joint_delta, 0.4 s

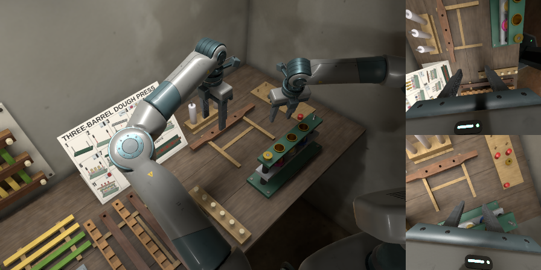R joints 113 27 -103 97 -84 81 73, 668 -114 177, 25 -2 -97, -7 -100 0, 54. L joints 114 28 -91 83 -70 102 -7, 641 153 277, 0 0 -100, -90 -43 0, 69. Torso joints 582. Base. Camera -39 345 997, 65 -14 -75, -28 -96 -6

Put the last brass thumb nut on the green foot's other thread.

R432524484339446446331500
